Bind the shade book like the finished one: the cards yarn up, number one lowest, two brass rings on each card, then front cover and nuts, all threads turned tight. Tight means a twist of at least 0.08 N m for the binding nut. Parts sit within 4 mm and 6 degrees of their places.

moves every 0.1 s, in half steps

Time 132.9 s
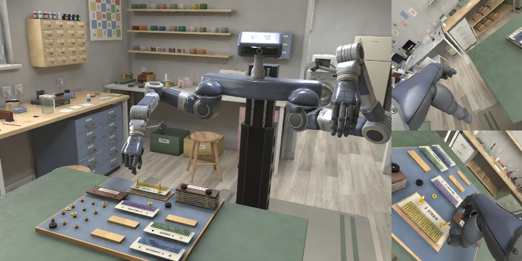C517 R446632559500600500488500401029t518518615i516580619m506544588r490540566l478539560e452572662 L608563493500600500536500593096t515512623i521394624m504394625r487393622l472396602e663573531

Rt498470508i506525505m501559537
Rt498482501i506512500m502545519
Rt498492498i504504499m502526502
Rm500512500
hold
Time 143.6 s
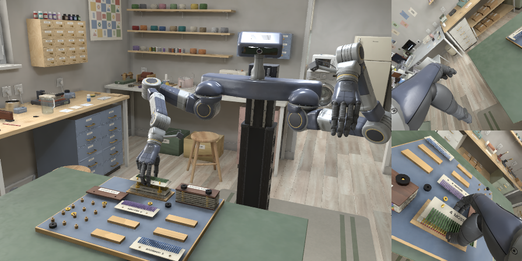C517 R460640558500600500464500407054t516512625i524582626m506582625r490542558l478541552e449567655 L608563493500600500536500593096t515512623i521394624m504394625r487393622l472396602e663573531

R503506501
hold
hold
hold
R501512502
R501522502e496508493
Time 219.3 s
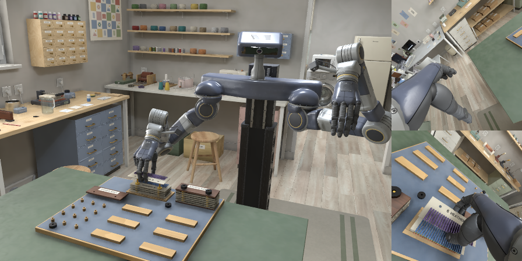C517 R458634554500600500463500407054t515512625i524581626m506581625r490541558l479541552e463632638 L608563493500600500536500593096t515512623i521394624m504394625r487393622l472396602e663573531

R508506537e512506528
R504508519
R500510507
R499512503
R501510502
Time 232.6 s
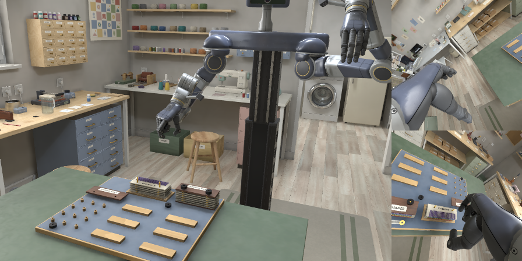C517 R477602572500600500427500431027t516519607i516577608m506544574r490540566l478539560e483593656 L616513513500600500536500593096t515512623i521394624m504394625r487393622l472396602e671523552

R527556484501534502500t501507499i501490498
R527556484501534502500t500502500i500495500
R528556485500534500500i501495500
R528556485500536500500i500497500
R528556485500536500500t500501500e521510464
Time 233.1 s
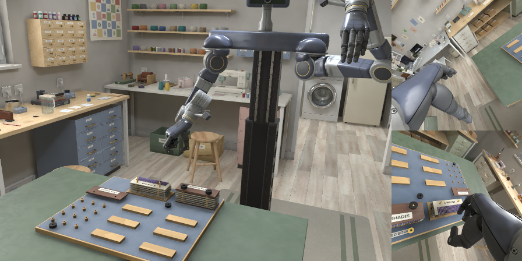C517 R485617567500600500409500459018t517523607i517568608m506544574r490540566l478539560e492599648 L616513513500600500536500593096t515512623i521394624m504394625r487393622l472396602e671523552

R528556485500534500500t500502500i500499500e516506465
R527556486500534500500t500502499i500497499m500500499r500500499l501500499e517506462
R527554484500534500500t500503500i500499500m500499500r499500500l501500500e515504459
R528554485500536500500t500502499i500498499m500500499r500500499e514502457
R528556485497536499500t501501500i500501500m500500501r500500501e511498456
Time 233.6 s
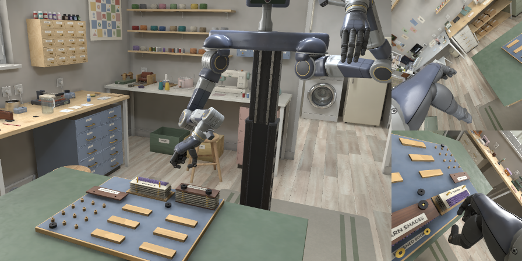C517 R493632562500600501400500491013t517526606i517566607m506543574r490540566l479539559e497601638 L616513513500600500536500593096t515512623i521394624m504394625r487393622l472396602e672523552

R527556484497534499500
R527554484500534500500
R528556485500534500500
R526554485499532498500
R519544489499524498500r500500499
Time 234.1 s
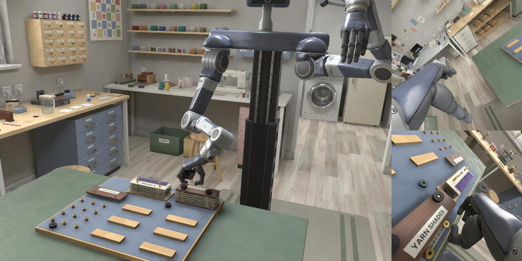C517 R501646557500600500402500522014t518526606i517567607m506543575r490540567l479539560e501599626 L616513513500600500536500593096t515512623i521394624m504394625r487393622l472396602e672523552

R510532494500516500500
R504518500
hold
hold
hold
hold
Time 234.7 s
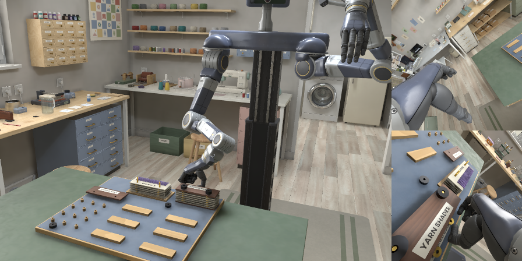C517 R502649557500600500404500527014t518526606i517567607m506543575r490540566l479539560e502599623 L616513513500600500536500593096t515512623i521394624m504394625r487393622l472396602e672523552

hold
R496516500
R493530500
R494530501
R498524501
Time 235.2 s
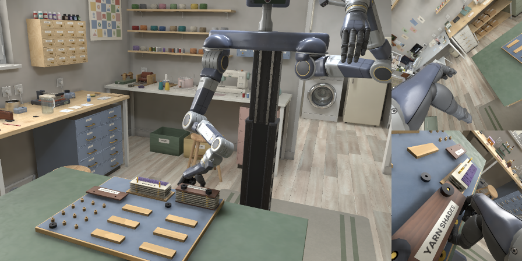C517 R501654556500600501404500527014t518526606i517567607m506543575r490540566l479539560e503599623 L616513513500600500536500593096t515512623i521394624m504394625r487393622l472396602e672523552

R499520503
R499518503
R499512503
hold
hold
Rt500504500i500497501
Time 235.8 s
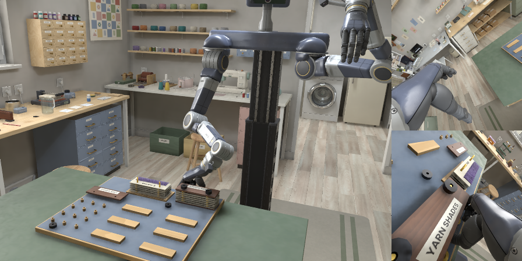C517 R501657556500600500404500527014t517527606i517567607m506543575r490540566l479539560e503599623 L616513513500600500536500593096t515512623i521394624m504394625r487393622l472396602e672523552

Rt500505500i500496501
hold
R499506503499500498500i500496501
Ri500496501
Rt500501501i500496501
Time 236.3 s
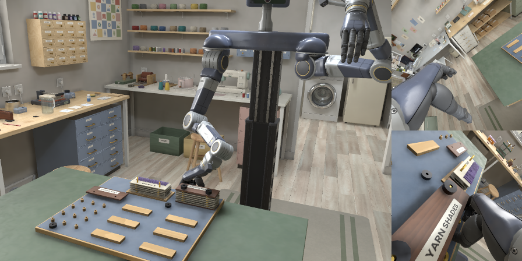C517 R500657556500600500404500527007t517532606i518563607m506543575r490540566l479539560e503599623 L616513513500600500536500593096t515512623i521394624m504394625r487393622l472396602e672523552

Rt500502500i500496500
Rt500503500i500496500
Rt500500499i500499500
Rt501504498i501495498m500500498r500500498l500500498
Rt501509496i502491496m500500497r500500497
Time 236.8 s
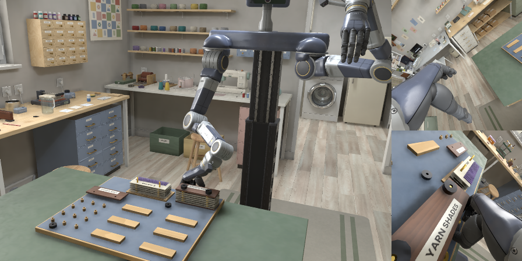C517 R501657556500600500404500527005t517532606i518561607m506543574r490540565l479539559e503599623 L616513513500600500536500593096t515512623i521394624m504394625r487393622l472396602e672523552

Rt501510495i502490495m500500497l501500497
Rt501511495i502489496m500500497r500500497
Rm500500497r500500497l501501497
Rm500500497
Ri501489495m500500497r500500497l500500498
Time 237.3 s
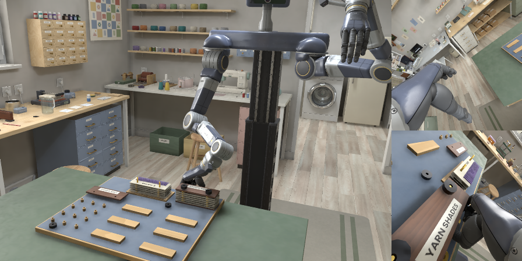C517 R501657556500600500404500527004t517533606i519560607m506543569r490540561l479540555e503599623 L616513513500600500536500593096t515512623i521394624m504394625r487393622l472396602e672523552

Rm500500497l500500498
R501506502m500500497r500501497l500500498
R502498503
R502488503m500500497l500501498
R498472501m500501498r499501498e488496496
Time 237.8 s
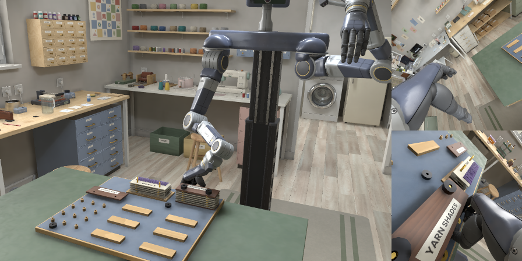C517 R501655556501600500404501527004t517533607i518560608m506543565r490541558l479540552e503599623 L616513513500600500536500593096t515512623i521394624m504394625r487393622l472396602e672523552

R497458502e486494492
R498436504e486492492
R494422501t502512494m500501499r500502499l500501500
R480434498500496500500
R461456493500490500500
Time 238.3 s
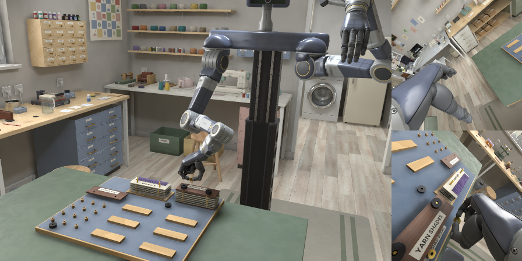C517 R499639556501600500403501526005t517533607i518560608m506545563r490543556l478542551e499598622 L616513513500600500536500593096t515512623i521394624m504394625r487393622l472396602e672523552

R433478489500484500500
R411494483500480500500
R402498484500478500500e459486517
R405498485498478501500e458484516
R425500487498482501500
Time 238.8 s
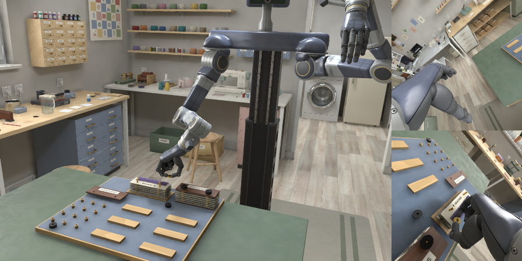C517 R476635551501600500400501508005t518533607i518560608m506545563r490543556l478542551e490595627 L616513513500600500536500593096t515512623i521394624m504394625r487393622l472396602e672523552

R448500491498488501500
R475500497
hold
hold
hold
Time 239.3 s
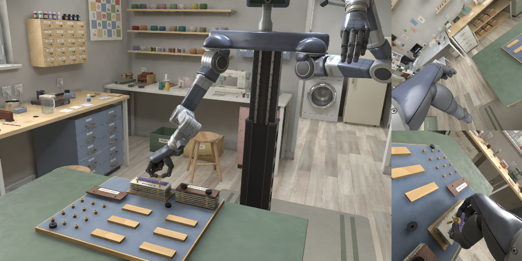C517 R469635550500600500400500502005t518533607i518560608m506545563r490543556l478542551e488594628 L616513513500600500536500593096t515512623i521394624m504394625r487393622l472396602e672523552

R502510499498500501500
R501520495494500501500
R502520496
R500514500
R498510504
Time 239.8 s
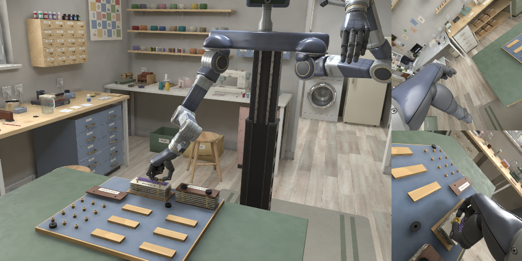C517 R470638549500600497400500502005t518533607i518560608m506545563r490543556l478542551e489595628 L616513513500600500536500593096t515512623i521394624m504394625r487393622l472396602e672523552

R497508507
R497508507
R498508504
R499508503
R501506502
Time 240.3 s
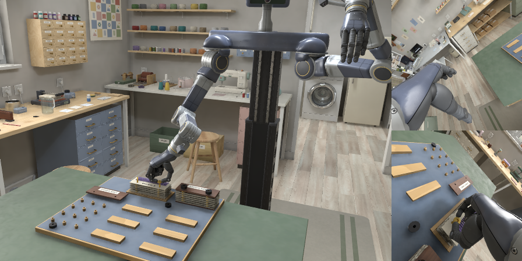C517 R469640549500600497400500502005t518533607i518560608m506545563r490543556l478542551e489595629 L616513513500600500536500593096t515512623i521394624m504394625r487393622l472396602e672523552

R501504502
hold
hold
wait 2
R500510500
R500518500
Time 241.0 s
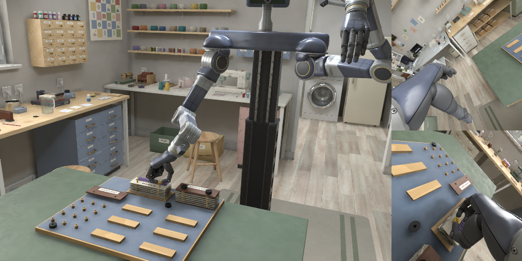C517 R469641549500600497400500502005t518533607i518560608m506545563r490543556l478542551e490595629 L616513513500600500536500593096t515512623i521394624m504394625r487393622l472396602e672523552

R499520503
R499518503t501509495i501492496
R499512503t500503499i501497499
Rt499499500i500501500
Rt500497501i500502500
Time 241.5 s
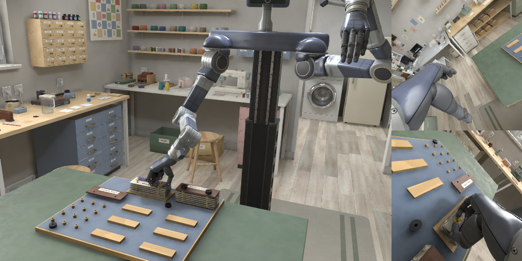C517 R469645549500600497400500502005t518533607i518560608m506545563r490543556l478542551e490596629 L616513513500600500536500593096t515512623i521394624m504394625r487393622l472396602e672523552

Rt499496500i499504500
Rt500494501i499507500m500499502r500499502l500499501
Rm500499506r500498504l501498503
Rt500498499m500498507r500496505l501498505
Ri500501500m500499507r500498506l500499503
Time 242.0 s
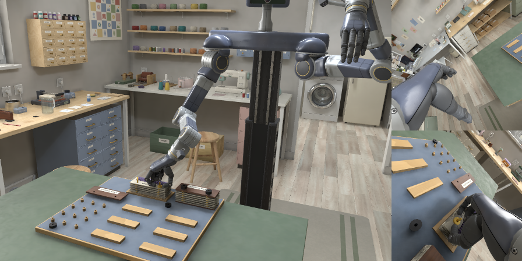C517 R469645549500600497400500502014t517527607i517567608m506544568r490541559l479540554e490596629 L616513513500600500536500593096t515512623i521394624m504394625r487393622l472396602e672523552

Rm500500506r500500504
Rr500501503l500500502
Rr500500502
Rm500500501r500500502
R501498502r500500502l500500502
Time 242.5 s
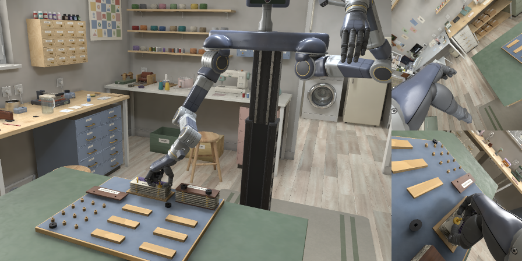C517 R469645549500600497400500502014t517527606i517567608m506543574r490540565l478539557e490596629 L616513513500600500536500593096t515512623i521394624m504394625r487393622l472396602e672523552

R501482502
R501466502
R505458504l501500501
R516460504500502500500e488490488
R543478505502506499500
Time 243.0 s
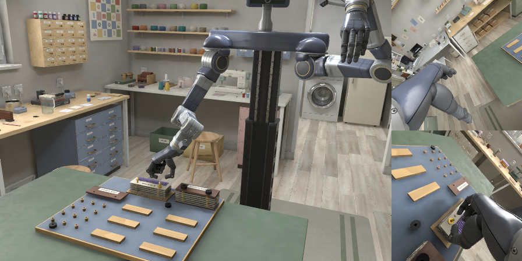C517 R472635549500600497400500504014t517527606i517567608m506543574r490541566l479539559e489595628 L616513513500600500536500593096t515512623i521394624m504394625r487393622l472396602e672523552

R570500504502510499500
R592514506502514499500
R600518508502516499500
R603520508502516499500
R602518507503514501500e534498459
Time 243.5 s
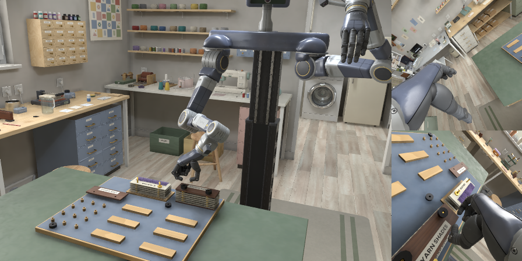C517 R498639550500600499401500517014t517527606i517567608m506543574r490541566l479539559e497597621 L616513513500600500536500593096t515512623i521394624m504394625r487393622l472396602e672523552

R600518508503514501500e534494456
R595518506502514499500e538494459
R574524507501512497500e534496471
R548530506501508497500
R524536504
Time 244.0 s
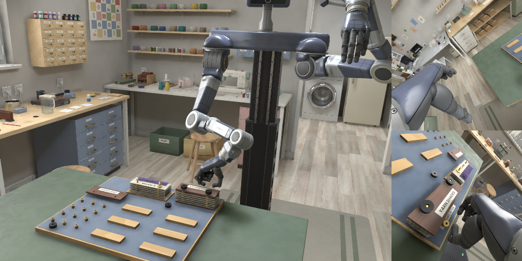C517 R518645551500600500404500527014t517527606i517567608m506543574r490541566l479539559e507596612 L616513513500600500536500593096t515512623i521394624m504394625r487393622l472396602e672523552

R505538501
R497526502
hold
R499502503
hold
R499504503
R495516499
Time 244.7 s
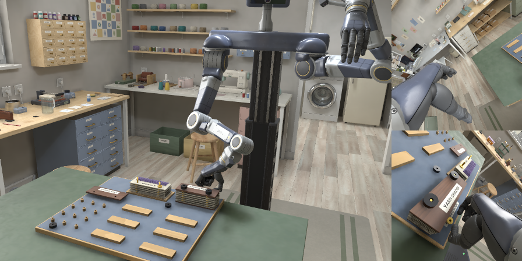C517 R519649552500600500404500527014t517527606i517567608m506543574r490541566l479539559e508596613 L616513513500600500536500593096t515512623i521394624m504394625r487393622l472396602e672523552

R492528495
R495530496
R497526499
R499520503
R499518503
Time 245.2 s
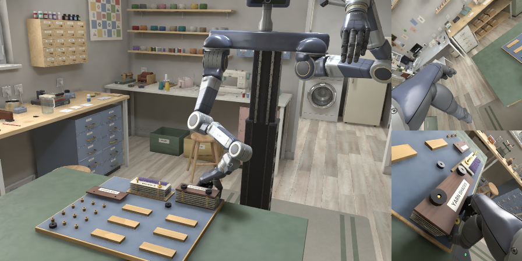C517 R518656550500600500404500527014t517527606i517567608m506543574r490541566l479539559e509596612 L616513513500600500536500593096t515512623i521394624m504394625r487393622l472396602e672523552

hold
hold
R499506503500500500500t500505500i500496501
hold
hold
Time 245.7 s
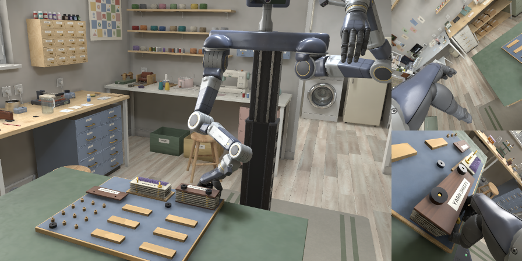C517 R518657551500600500404500527009t517530606i518565607m506543574r490541566l479539559e509596612 L616513513500600500536500593096t515512623i521394624m504394625r487393622l472396602e672523552

Ri500496501
Ri500496501
Rt500501501i500496501
Rt500502500i500496500
Rt500500499i500499500
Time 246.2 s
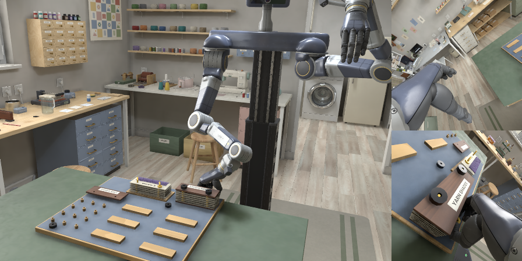C517 R517657551500600500404500527005t517532606i518561607m506543574r490541566l479539559e509596612 L616513513500600500536500593096t515512623i521394624m504394625r487393622l472396602e672523552

Rt501504498i501495498m500500498r500500498l500500499
Rt501509496i501491496m500500497r500500497l500500497
Rt501510495i502490495m500500497
Rt501511495i502489495m500500497r500500497
Rm500500497r500500497l501501498
Rm500500497l501501498
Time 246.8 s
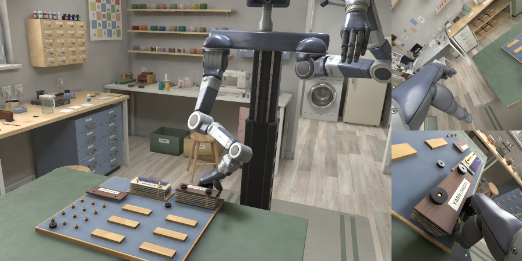C517 R518657551500600500404500527005t517533606i518561607m506543569r490540561l479540555e509596612 L616513513500600500536500593096t515512623i521394624m504394625r487393622l472396602e672523552

Rm500500497r500500497l501501498
R499502503m500500497l500500498
R499494503m500500497r500501497l500500498
R499480503
R498464501m500501498r500501498l500501498
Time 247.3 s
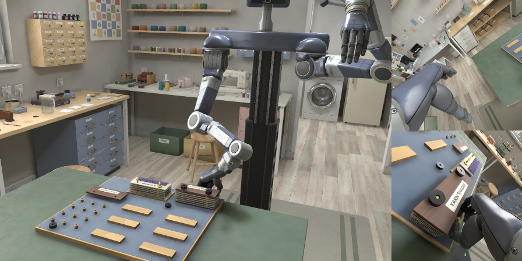C517 R518654551500600500404500527005t517533606i518561607m506544565r490541558l479540553e509596612 L616513513500600500536500593096t515512623i521394624m504394625r487393622l472396602e672523552

R497450502
R492436502m500501498r499501498e481492492
R474444507500498500500e475494501
R445466510500494500500e467500520
R418484512500492500500e462504534
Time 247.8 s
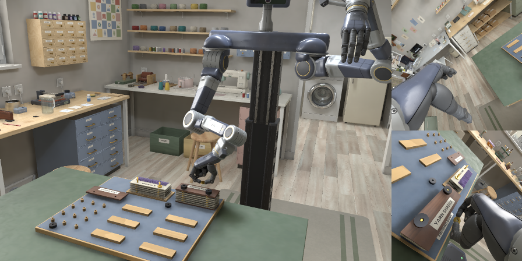C517 R509640551500600500403500524005t517533607i518561607m506545563r490542556l478541551e503596614 L616513513500600500536500593096t515512623i521394624m504394625r487393622l472396602e672523552

R403492514500490500500e462504541
R397494515500490500500e464504545
R395492516500490500500e466502544
R397492515501490502500e468500540
R396492513499490503500e470498536
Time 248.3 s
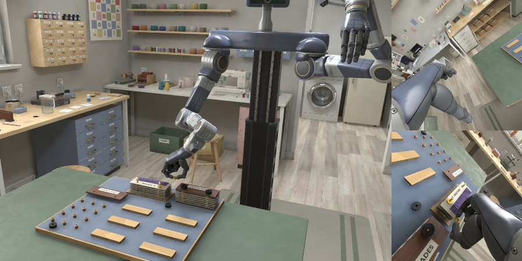C517 R481638555500600500401500514005t517533607i518561607m506545563r490542556l478541551e494597627 L616513513500600500536500593096t515512623i521394624m504394625r487393622l472396602e672523552

R396494513498490501500e469496535
R396494513500488500500e470492532
R397492515500488500500e472488526
R399492514498490501500e471486522
R412494513498492501500
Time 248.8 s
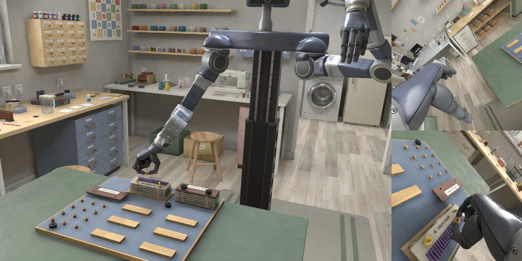C517 R453636559500600500400500504005t517533607i518561607m506545563r490542556l478541551e487595636 L616513513500600500536500593096t515512623i521394624m504394625r487393622l472396602e672523552

R436496510500494500500
R462496506
R486500504
R497500502498500501500
R501502502t502512494r500501500
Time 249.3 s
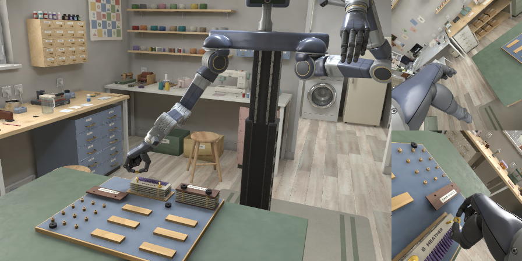C517 R446635560500600500400500502005t517533607i518561607m506545563r490542556l478541551e484594637 L616513513500600500536500593096t515512623i521394624m504394625r487393622l472396602e672523552

hold
R502506499498500501500
R505516492496500500500
R505520492
R501516497
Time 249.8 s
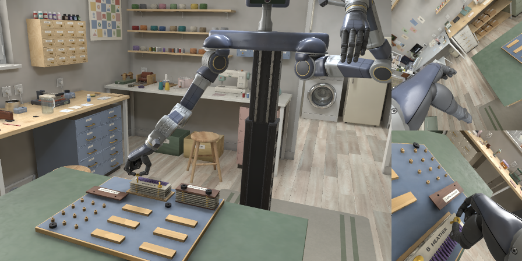C517 R446638558500600498400500502005t517533607i518561607m506545563r490543556l478541551e485594637 L616513513500600500536500593096t515512623i521394624m504394625r487393622l472396602e672523552

R498512501
R498510504
R499508505
R499508505
R498508504
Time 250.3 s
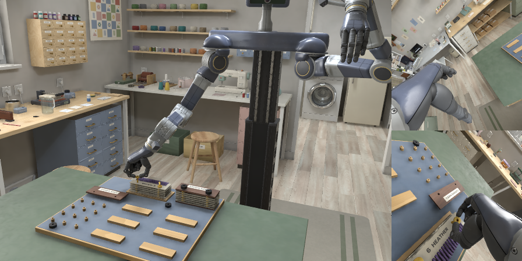C517 R446640558500600498400500502005t517533607i518561607m506545563r490543556l478541551e486595637 L616513513500600500536500593096t515512623i521394624m504394625r487393622l472396602e672523552

R499508503
R501506502
hold
hold
hold
R499508503
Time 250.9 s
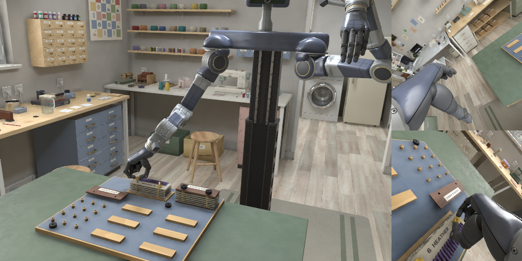C517 R446641558500600498400500502005t517533607i518561607m506545563r490543556l478541551e486595637 L616513513500600500536500593096t515512623i521394624m504394625r487393622l472396602e672523552

R501516502
R501520502
R501518502t502509495i502492496
R501512502t501503499i501497499
Rt500499500i500501500
